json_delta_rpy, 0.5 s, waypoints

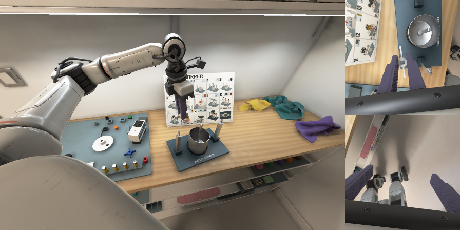R 360 -280 1129, 0 0 -100, -43 -90 0, 128. L 487 220 1039, 14 -9 -99, -54 -84 0, 18. Base. Head 33 40. Camera 141 46 1358, 64 42 -64, 54 -84 0

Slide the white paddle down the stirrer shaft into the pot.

{"right": {"position": {"x": 0.0, "y": -0.1, "z": -0.1}, "rotation": {"roll": 0.1, "pitch": 0.0, "yaw": 0.0}}, "left": {"position": {"x": 39.4, "y": -106.5, "z": 2.4}, "rotation": {"roll": -0.1, "pitch": -0.6, "yaw": -3.9}, "grip": 0.00}}
